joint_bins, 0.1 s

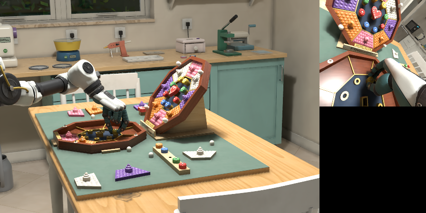R joints 6 12 85 -23 -77 72, 424 -408 831, 0 0 -100, 36 -93 0, 14, tips 16 31 125, 24 60 126, 6 60 124, -10 43 56, -22 42 51. Torso joints 446. Base. Camera -989 -1455 1331, 83 51 -24, 52 -85 -2

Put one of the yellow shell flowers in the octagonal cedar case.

128 128 128 128 128 128 0 127 124 129 129 131 129 128 129 128 128 128 128 128 128 128 128 128 128 128
